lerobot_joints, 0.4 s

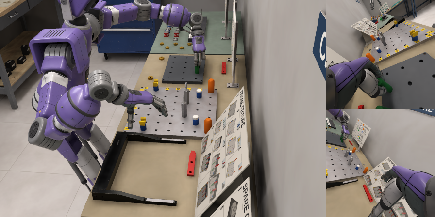R joints 20 59 36 114 90 -91 -20, 388 -383 243, 14 10 -98, 81 56 17, 96, tips 15 -12 123, 21 106 124, 4 106 125, -13 107 122. L joints 95 61 -93 57 131 -71 -91, 500 395 62, 0 0 -100, -26 97 0, 16, tips 15 -30 124, 24 -60 125, 6 -61 125, -10 -40 65. Torso joints 495. Base. Camera 626 -1335 924, -15 82 -55, 99 15 -6
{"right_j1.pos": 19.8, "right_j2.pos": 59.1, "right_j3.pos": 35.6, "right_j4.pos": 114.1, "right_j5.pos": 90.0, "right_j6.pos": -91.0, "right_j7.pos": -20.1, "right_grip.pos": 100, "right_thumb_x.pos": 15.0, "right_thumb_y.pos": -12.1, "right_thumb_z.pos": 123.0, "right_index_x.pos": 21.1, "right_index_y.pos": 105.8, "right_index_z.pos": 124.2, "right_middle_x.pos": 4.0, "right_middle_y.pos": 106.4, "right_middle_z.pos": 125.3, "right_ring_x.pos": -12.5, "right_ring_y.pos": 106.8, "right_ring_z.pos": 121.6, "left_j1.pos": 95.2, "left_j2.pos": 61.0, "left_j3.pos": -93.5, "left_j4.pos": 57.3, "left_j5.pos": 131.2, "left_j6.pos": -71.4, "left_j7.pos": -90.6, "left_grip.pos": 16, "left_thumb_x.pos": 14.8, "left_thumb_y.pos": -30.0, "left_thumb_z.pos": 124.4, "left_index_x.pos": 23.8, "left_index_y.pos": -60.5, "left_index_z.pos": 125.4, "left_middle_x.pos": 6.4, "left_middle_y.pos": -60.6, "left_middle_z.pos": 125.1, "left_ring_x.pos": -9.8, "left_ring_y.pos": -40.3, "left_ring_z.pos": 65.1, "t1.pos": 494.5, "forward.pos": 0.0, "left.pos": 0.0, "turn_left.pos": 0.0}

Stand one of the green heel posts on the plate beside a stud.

{"right_j1.pos": 19.7, "right_j2.pos": 59.0, "right_j3.pos": 35.7, "right_j4.pos": 114.1, "right_j5.pos": 90.0, "right_j6.pos": -91.0, "right_j7.pos": -20.1, "right_grip.pos": 100, "right_thumb_x.pos": 14.9, "right_thumb_y.pos": -12.0, "right_thumb_z.pos": 123.1, "right_index_x.pos": 21.1, "right_index_y.pos": 105.6, "right_index_z.pos": 124.3, "right_middle_x.pos": 3.9, "right_middle_y.pos": 106.3, "right_middle_z.pos": 125.3, "right_ring_x.pos": -12.6, "right_ring_y.pos": 106.7, "right_ring_z.pos": 121.6, "left_j1.pos": 96.9, "left_j2.pos": 62.0, "left_j3.pos": -92.9, "left_j4.pos": 58.8, "left_j5.pos": 130.1, "left_j6.pos": -72.7, "left_j7.pos": -88.7, "left_grip.pos": 1, "left_thumb_x.pos": 15.6, "left_thumb_y.pos": -40.9, "left_thumb_z.pos": 121.9, "left_index_x.pos": 22.9, "left_index_y.pos": -54.4, "left_index_z.pos": 124.0, "left_middle_x.pos": 6.4, "left_middle_y.pos": -56.7, "left_middle_z.pos": 124.1, "left_ring_x.pos": -9.8, "left_ring_y.pos": -40.3, "left_ring_z.pos": 60.8, "t1.pos": 494.6, "forward.pos": -0.2, "left.pos": 0.1, "turn_left.pos": 0.0}
